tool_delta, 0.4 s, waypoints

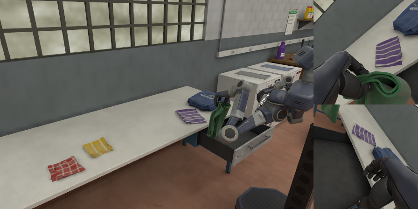R 860 659 1585, -17 98 2, -98 -17 11, 51, tips 14 14 125, 21 80 126, 4 80 126, -13 80 122, -27 82 109. L 424 570 1316, -15 97 19, 59 24 -77, 5, tips 14 -33 125, 21 -53 126, 4 -53 125, -13 -48 121, -27 -49 109. Base. Camera 1611, 0 40 92, 100 0 0

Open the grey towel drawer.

R491485506498502492501t500500500i500499500m500499500r500500500l500499500 L534491518494509551495t503474490i499515494m500506497r500501500l500500500 B500500500
